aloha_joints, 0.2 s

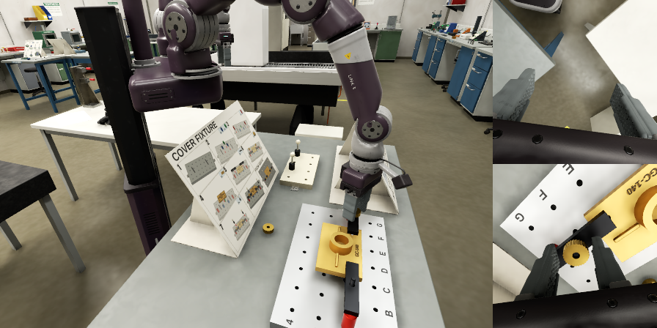R joints 48 53 43 58 -1 26 -157, 350 -507 93, -1 0 -100, -94 -35 1, 42. L joints 33 10 13 133 -1 25 -32, 277 331 334, -1 0 -100, -1 100 0, 94. Torso joints 927. Base. Camera -58 -899 521, 28 82 -49, 94 -34 -4
[0.580, 0.167, 0.226, 2.330, -0.012, 0.429, -0.561, 1.00, 0.830, 0.927, 0.744, 1.019, -0.011, 0.458, -2.747, 0.45, 0.927, 0.000, 0.000, 0.000]

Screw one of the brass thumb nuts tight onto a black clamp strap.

[0.580, 0.167, 0.226, 2.330, -0.012, 0.429, -0.561, 1.00, 0.834, 0.931, 0.739, 1.019, 0.001, 0.464, -2.928, 0.45, 0.927, 0.000, 0.000, 0.000]
